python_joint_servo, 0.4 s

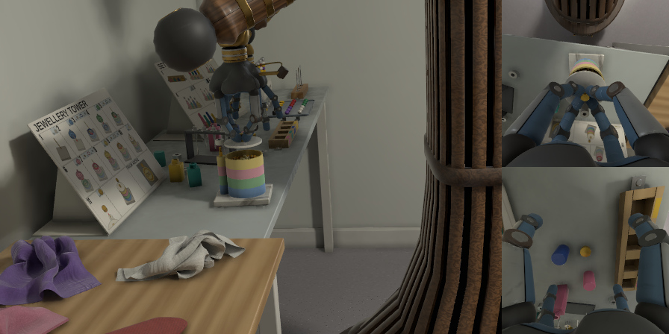R joints 81 91 -127 106 79 -54 -97, 495 -565 62, 0 0 -100, -57 82 0, 195, tips 0 -110 179, 110 0 179, 0 110 179, -110 0 178. L joints 35 69 -104 131 65 -93 56, 431 29 164, 0 0 -100, -75 67 0, 8, tips 0 14 177, 15 0 177, 1 -14 177, -13 0 177. Torso joints 414. Base. Camera 174 1620 566, 14 -95 -29, -99 -12 -9
right.servo_j([1.419, 1.591, -2.221, 1.845, 1.387, -0.942, -1.697])
right.gripper.move(0.195)
right.move_thumb(0.000, -0.110, 0.179)
right.move_index(0.110, 0.000, 0.179)
right.move_middle(0.000, 0.110, 0.179)
right.move_ring(-0.110, 0.000, 0.178)
left.servo_j([0.611, 1.208, -1.822, 2.278, 1.129, -1.623, 0.973])
left.gripper.move(0.008)
left.move_thumb(0.000, 0.014, 0.177)
left.move_index(0.015, 0.000, 0.177)
left.move_middle(0.001, -0.014, 0.177)
left.move_ring(-0.013, 0.000, 0.177)
torso.move(0.414)
base.move(0.000, 0.000, 0.000)

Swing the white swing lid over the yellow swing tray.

right.servo_j([1.418, 1.589, -2.222, 1.843, 1.386, -0.942, -1.698])
right.move_thumb(0.000, -0.109, 0.179)
right.move_index(0.109, 0.000, 0.179)
right.move_ring(-0.110, 0.000, 0.179)
left.servo_j([0.613, 1.193, -1.865, 2.252, 1.094, -1.595, 0.966])
left.gripper.move(0.000)
left.move_thumb(0.000, -0.009, 0.162)
left.move_index(-0.017, 0.000, 0.153)
left.move_middle(0.000, 0.018, 0.153)
left.move_ring(0.020, 0.001, 0.153)
torso.move(0.415)
